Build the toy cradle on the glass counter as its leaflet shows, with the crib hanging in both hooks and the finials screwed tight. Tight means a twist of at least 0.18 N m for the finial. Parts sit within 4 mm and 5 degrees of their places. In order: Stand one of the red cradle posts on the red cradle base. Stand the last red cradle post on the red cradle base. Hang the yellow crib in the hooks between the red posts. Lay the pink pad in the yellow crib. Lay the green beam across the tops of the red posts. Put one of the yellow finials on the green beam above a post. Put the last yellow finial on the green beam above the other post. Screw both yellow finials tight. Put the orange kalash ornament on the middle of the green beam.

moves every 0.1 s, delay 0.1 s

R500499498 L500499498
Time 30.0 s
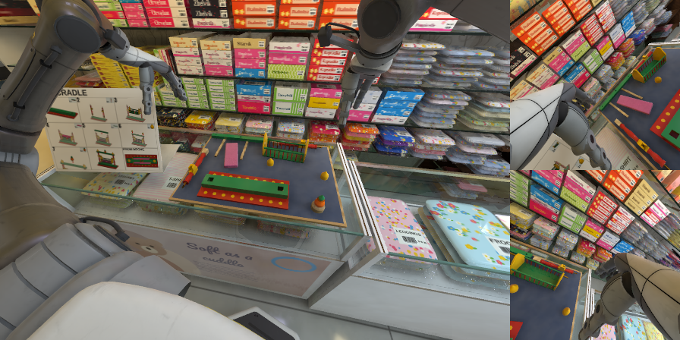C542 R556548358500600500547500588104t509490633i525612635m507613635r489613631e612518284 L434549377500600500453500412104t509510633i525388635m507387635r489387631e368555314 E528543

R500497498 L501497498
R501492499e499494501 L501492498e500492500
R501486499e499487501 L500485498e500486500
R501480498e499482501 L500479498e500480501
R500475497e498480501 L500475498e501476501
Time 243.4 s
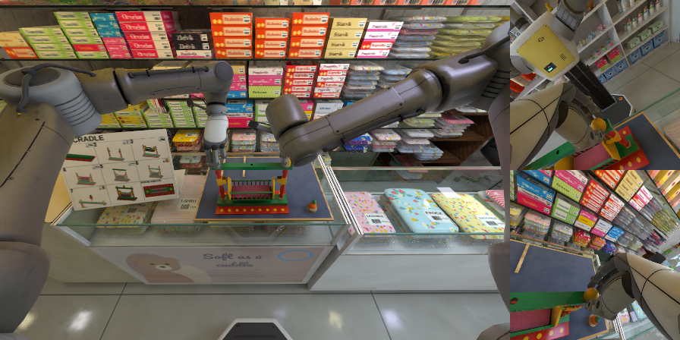C542 R527592361500600500553500585017t516532634i527566636m507566635r489547560e596513321 L467592361500600500495500600018t515469634i525433636m507436635r489454560e408530328 E500543

Rt503529489
Rt503528489 Li500499500m500499500
Rt502528489 Lt500500499i500499500m500499500
Rt502528489 Lt500502500i500497500m500497500
Rt502528489 Lt499506500i500493500m500491500r500501503
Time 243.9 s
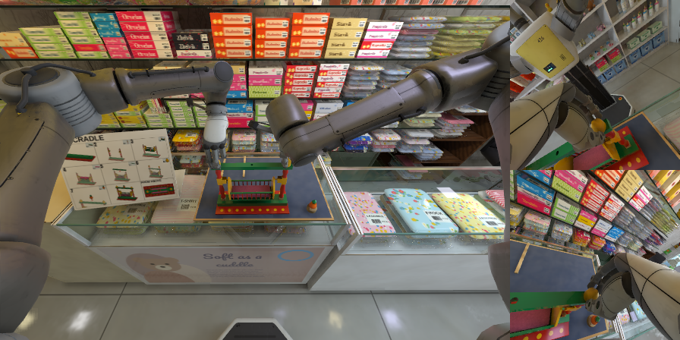C542 R527592362500600500553500585017t516533634i527567636m506566635r489547560e596513321 L467592361500600500495500600023t515471634i525431636m506433635r489454560e408530328 E500543

Rt502528489 Lt499509500i500490499m500488499r500501506
Rt502528489 Lt498509500i500489500m500488500r500501507
Rt502528489i496484494 Lr500501506
Rt502528489 Lt500501500r500501505
Rt502528490 Lr500501503
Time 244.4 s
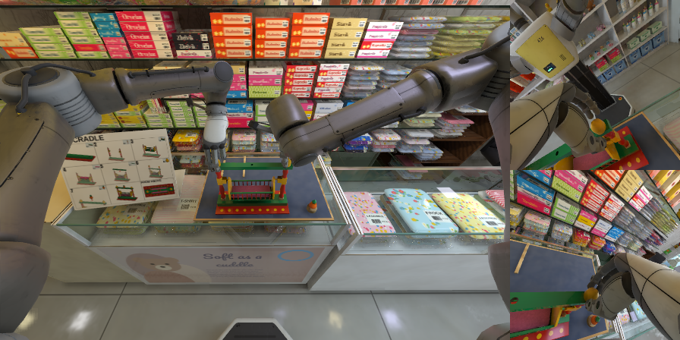C542 R527592362500600500553500585017t516533634i526567636m506566635r489547560e596513321 L467592361500600500495500600048t513482634i525418636m506418635r489455568e408530328 E500543

Rt502528490i497484494 Lr500501502
Rt501521493i498488496m500492497 L501498499
Rt500508498i499496499m500497499 L501492499
R500498499t500500499i500501500m500501500 L500484498
R500492499t500500499 L498475498500497500500e501486497
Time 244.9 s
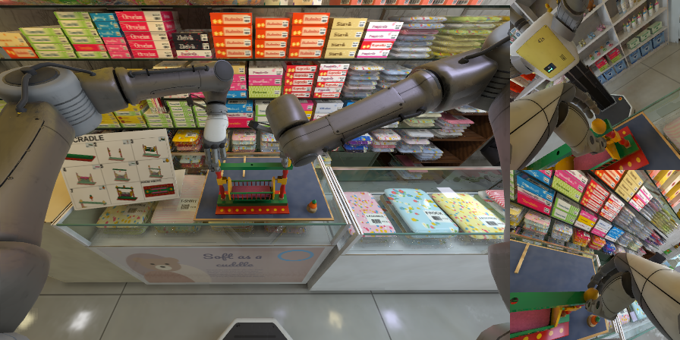C542 R527592362500600500553500585019t515531634i526567636m507566635r489547560e596513320 L467590361500600500495500600047t513481634i525418636m506418635r489457571e408528328 E500543

R500484498t500500499i500501500m500501500 L497471499500493500500
R501475498500498500500i500501500m500501500 L496476500501490500500
R503473498500494500500t500498501i500504500m500503500r500499502 L495485500500488500500
R504478498500491500500t499495501i499507500m500507500r500497506 L496490500500488500500
R505485497500489500500t499492500i499509499m500509500r500497507 L496493501500488500500
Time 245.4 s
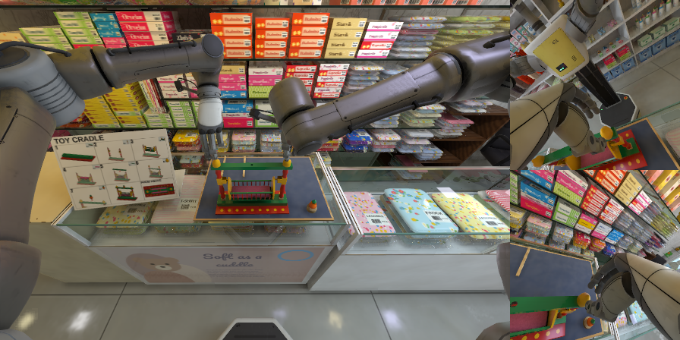C542 R528582362500600500548500588024t515530634i526571636m507569635r489546561e600507316 L465579362500600500479500598047t513481634i525418636m506418635r489457571e404522325 E500543

R506491497500488500500t498490500i500509499m500511500r500498507 L495493500500487500500
R506494497500488500500t499491500i500508500m500509500r500499505 L494493500500486500500
R506494497500487500500t499495500m500506500 L494493500500485500500e491495494
R506494497500486501500r500500502 L493494500500484500500e490495493
R507495497500485501500 L493494500500484500500e489496493
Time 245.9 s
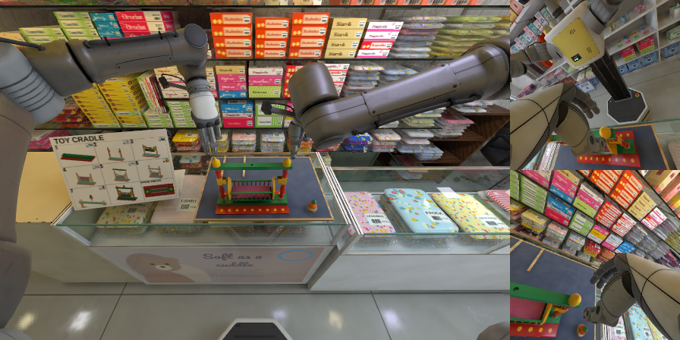C542 R531577361500600500526500597049t513518634i525583636m507583635r489543570e610508310 L462575362499600500454500589047t513481634i525418636m506418635r489457571e397519321 E500543

R508496496500484500500 L494494500500484500500
R508496496500484500500 L494494501501485499500
R508496497500484501500 L494495501501485499500
R508497497500483501500e519504483 L494495500500485500500
R508497496500482500500 L494495500500485500500
